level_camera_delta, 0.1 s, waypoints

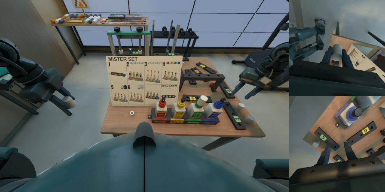R 464 361 315, -1 100 0, -85 -1 53, 44. L -296 314 232, 21 98 2, -2 -1 100, 30. Base. Head 0 50. Camera 548, 0 77 64, 100 0 0

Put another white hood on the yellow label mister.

R550519486501518500500 L500500500500500500496 B500500500 E500497
